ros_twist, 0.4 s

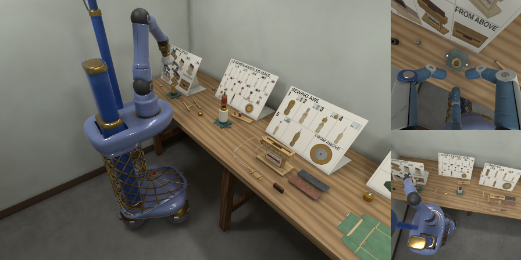R 388 273 997, 23 15 -96, -7 -98 -17, 38, tips 0 -27 132, 24 14 133, -23 14 133. Base. Camera -375 -1141 1659, 45 66 -60, 82 -58 -3

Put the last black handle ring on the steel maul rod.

twist: {linear: {x: -0.025, y: 0.239, z: -0.036}, angular: {x: -0.04, y: -0.02, z: 0.56}}
gripper: {position: 0.038}
thumb: {thumb_x: 0.000, thumb_y: 0.000, thumb_z: 0.000}
index: {index_x: 0.000, index_y: 0.000, index_z: 0.000}
middle: {middle_x: 0.000, middle_y: 0.000, middle_z: 0.000}
cmd_vel: {linear: {x: 0.000, y: 0.000}, angular: {z: 0.000}}
